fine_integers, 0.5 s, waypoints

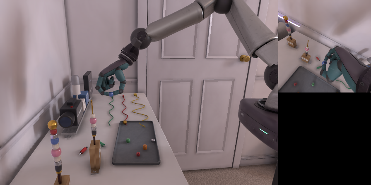R 610 -60 199, -3 25 -97, 99 13 0, 4, tips 18 33 106, 19 59 108, 6 45 63, -10 42 56, -22 41 51. Base. Camera 507 572 401, 1 -96 -28, -100 -1 0
60965,-6037,19908,-19365,-22069,-2494,400,1781,3306,10618,1869,5887,10814,645,4525,6256,-987,4236,5596,-2172,4148,5083,0,0,0

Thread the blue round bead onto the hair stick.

65086,2253,23037,-17898,-23097,-2358,0,1852,3721,10350,1964,5294,10537,648,4448,6306,-1039,4189,5652,-2101,4068,5148,-6,11,0
